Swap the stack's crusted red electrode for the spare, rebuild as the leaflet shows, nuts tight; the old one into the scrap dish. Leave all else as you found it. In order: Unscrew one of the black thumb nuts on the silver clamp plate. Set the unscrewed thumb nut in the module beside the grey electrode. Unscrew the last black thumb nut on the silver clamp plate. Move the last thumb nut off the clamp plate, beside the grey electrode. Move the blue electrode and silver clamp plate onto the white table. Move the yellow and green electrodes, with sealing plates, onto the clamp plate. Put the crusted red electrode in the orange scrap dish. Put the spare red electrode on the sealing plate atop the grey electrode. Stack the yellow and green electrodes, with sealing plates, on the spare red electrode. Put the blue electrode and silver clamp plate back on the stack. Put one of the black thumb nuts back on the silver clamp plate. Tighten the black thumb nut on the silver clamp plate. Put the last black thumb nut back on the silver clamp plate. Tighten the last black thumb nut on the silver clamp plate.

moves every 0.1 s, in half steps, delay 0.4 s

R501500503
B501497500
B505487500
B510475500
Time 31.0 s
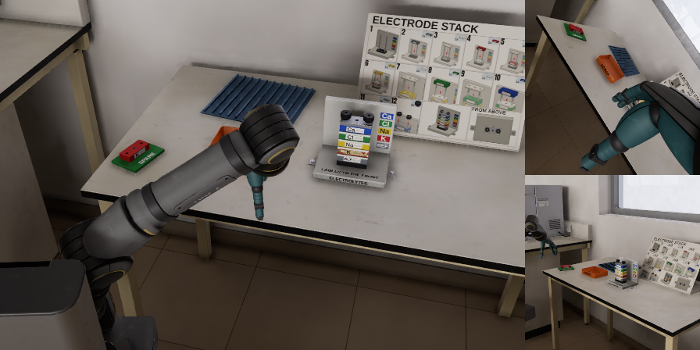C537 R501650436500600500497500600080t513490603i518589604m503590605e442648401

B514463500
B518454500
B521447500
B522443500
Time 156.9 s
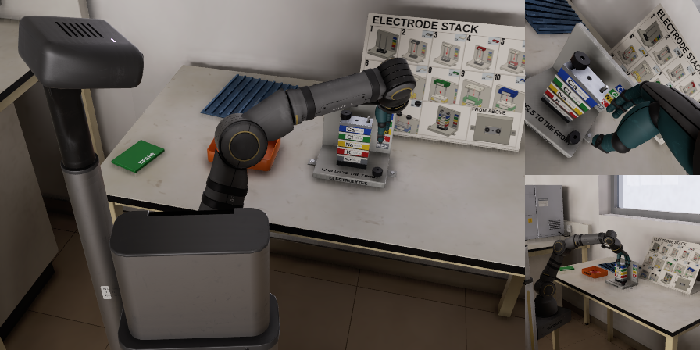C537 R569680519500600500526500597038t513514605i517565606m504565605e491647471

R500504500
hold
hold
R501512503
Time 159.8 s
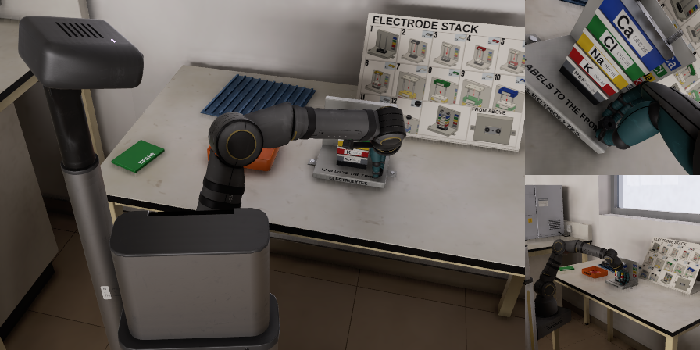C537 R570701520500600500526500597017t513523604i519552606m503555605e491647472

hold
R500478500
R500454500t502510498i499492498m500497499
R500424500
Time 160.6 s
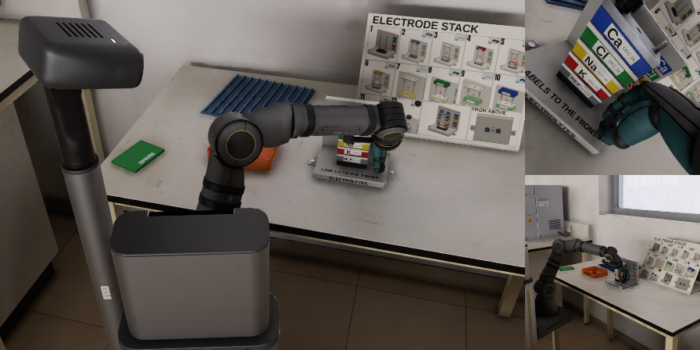C537 R570694520500600500526500597016t513523605i518550605m503555605e491647471

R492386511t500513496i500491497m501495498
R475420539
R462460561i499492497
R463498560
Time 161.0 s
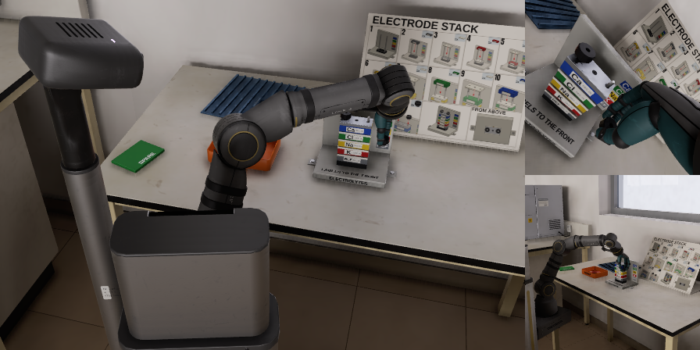C537 R570673520500600500526500596016t513524604i518551606m503555605e494647472

R476520542m500494498
R489520519
R496512509
hold
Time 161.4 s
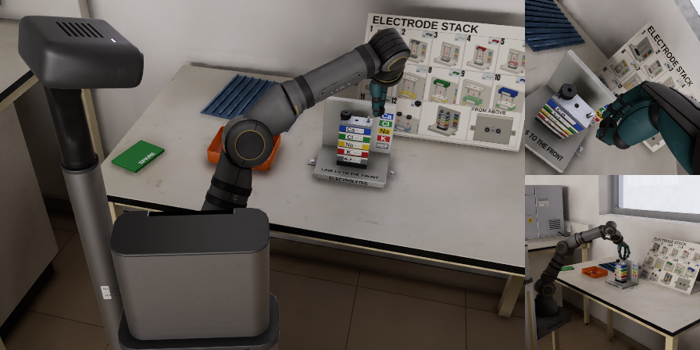C537 R564663528500600500526500597015t512524604i518550605m503555605e495649475

hold
R500500500
hold
R497502501
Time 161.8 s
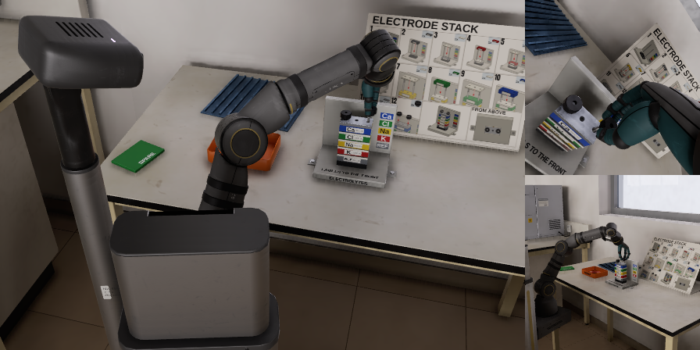C537 R563666531500600500526500597015t512524604i518550605m503555605e493649475

R494504501
R494506501
R494508501
R497510501
R499510502
R500512500
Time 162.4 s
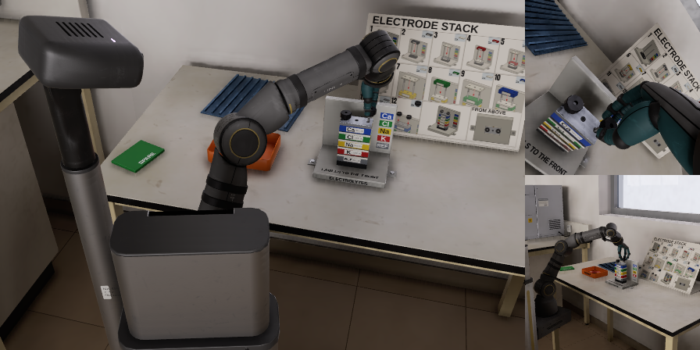C537 R562666530500600500526500596015t512524604i518550605m503555605e492648474

R500512500
hold
hold
hold
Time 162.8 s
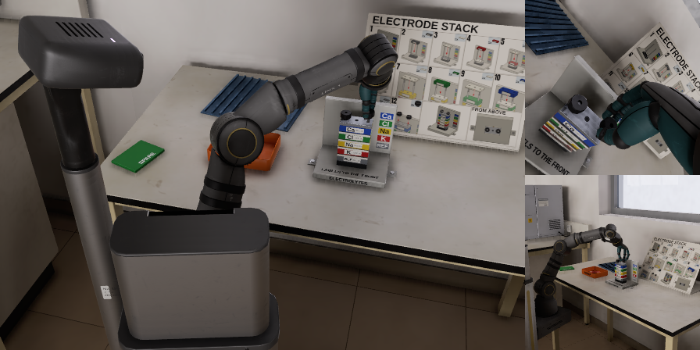C537 R562668531500600500526500596015t512524604i518550605m503555605e491648474

hold
Rt502510497i499494498m501495498
Rt501503499i500498499m500498499
Rt500499500i500501500m500501500
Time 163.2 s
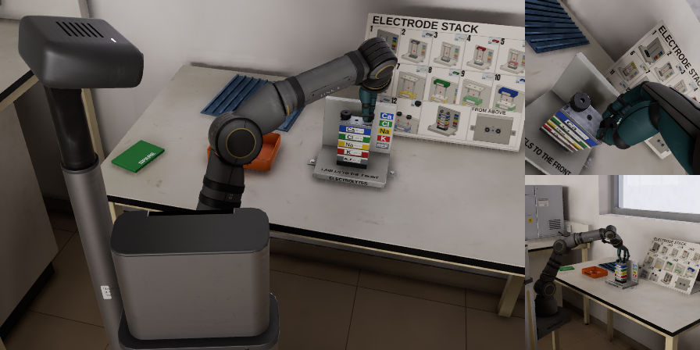C537 R562669531500600500526500597017t512523604i518550605m503555605e490647474

Rt500499500i500501500m500501500
Rt500498500i500502500m500502500
Rt500498500i500502500m500502500
Rt500498500i500502500m500503500
Rt500499500m500502500
Ri500505500m500499500
Rm500499500
R504500501
R521498495t501500500
R539498493
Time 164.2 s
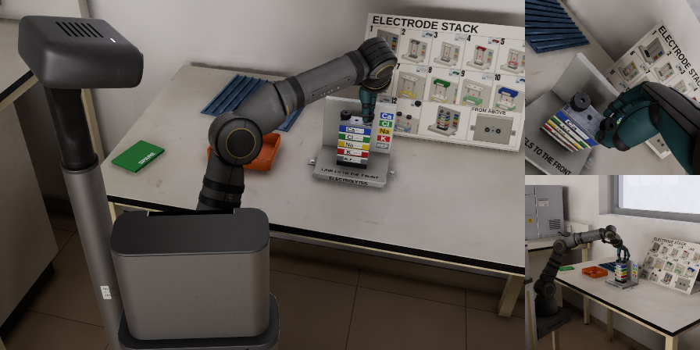C537 R562669530500600500526500597023t512521604i518555606m503559605e490647474

R543498505
R528500522
R476500534
R426498529e436474487
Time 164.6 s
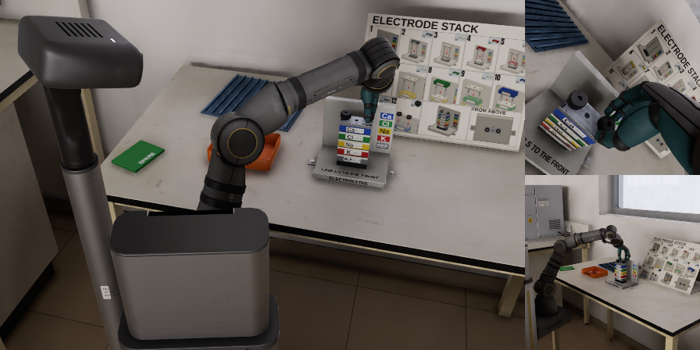C537 R565669530500600500526500597025t513521604i518558606m503558605e493649475

R417498496
R445498464t511506501
R518500447t506507500
R573500458t501502500
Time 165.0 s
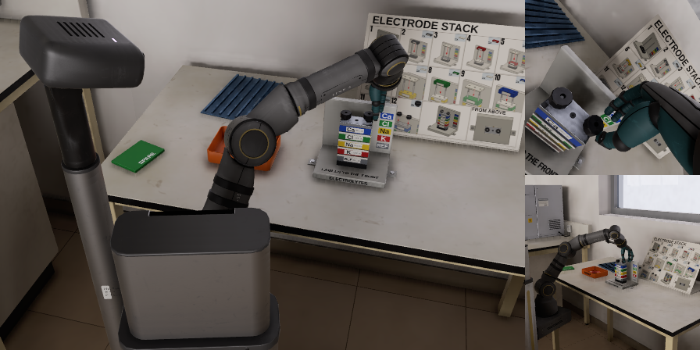C537 R564669533500600500527500596031t503515604i518558606m503558605e493650477

R583502499m500497499
R555504533m500491498
R483504552i498494499m500497500
R428502545i499498500m500499500
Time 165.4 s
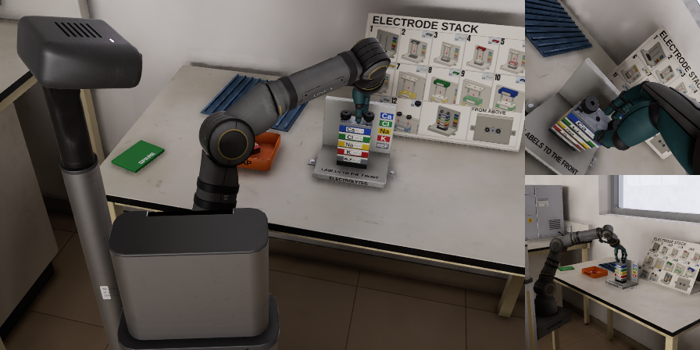C537 R561668528500600501525499597029t514521605i519560606m504566607e490647473

R420500500e423460461
R445500464t510507500m500501500e442464447
R518500447
R573500458t501502500
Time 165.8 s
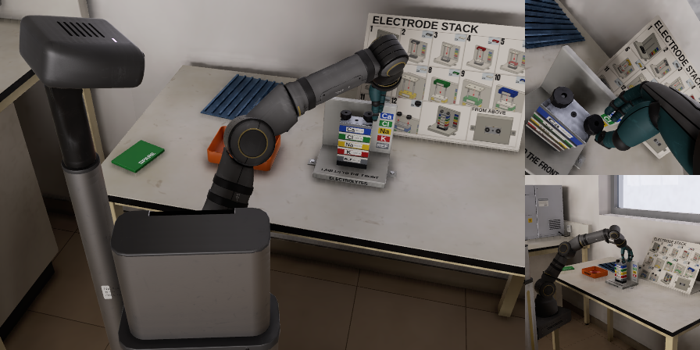C537 R564669533500600500527500596030t504515604i518558605m503558605e493650477

R585502501
R558504533i500499499m499491498
R485504550i499494499
R427502542i500499500m500499500
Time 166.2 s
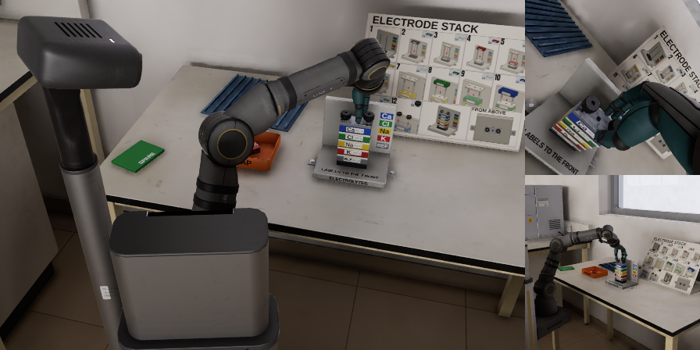C537 R561669528500600501525499597029t513521604i518559606m504566607e490647473

R418498499
R445500467t510506500e443464448
R519500448e499494484
R575500459t501502500
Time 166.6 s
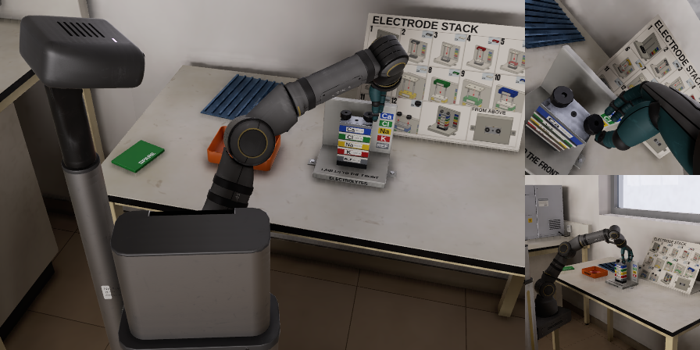C537 R564669533500600500527500596030t504515604i518558605m503558605e493650477

R584502498
R556504532m499491498
R483504552i499494499m500497499
R428502545i500499500
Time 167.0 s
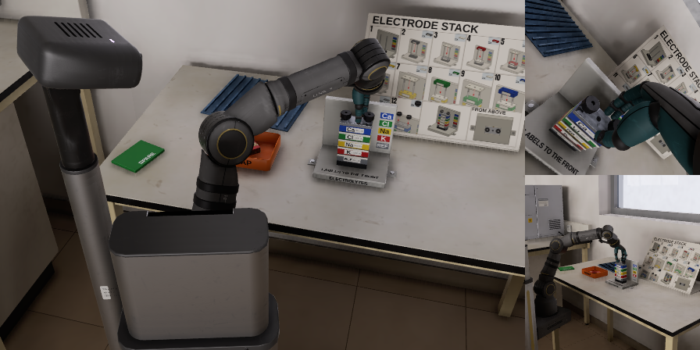C537 R561669528500600501525499597029t513521604i518560606m504566607e490647473

R420498500t501500500m500501500
R445500464t511506500
R518500447t506506499
R573500458t501502499i500500499
